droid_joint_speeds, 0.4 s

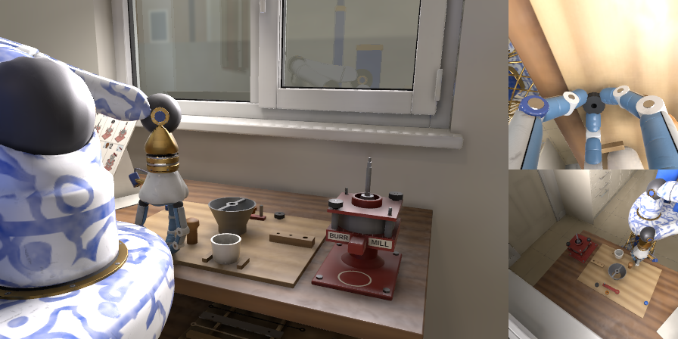R joints -77 76 -76 133 89 71 -11, 376 84 24, 0 0 -100, 72 -69 0, 18, tips 0 -16 146, 16 8 146, -15 9 145. Torso joints 530. Camera -244 -387 352, 89 41 -23, 42 -91 0

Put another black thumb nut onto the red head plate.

[-0.02, -0.04, -0.06, 0.01, -0.07, 0.02, 0.02, 0.98, 0.000, 0.000, 0.000, 0.003, 0.003, 0.003, 0.000, 0.000, 0.000, 0.000]
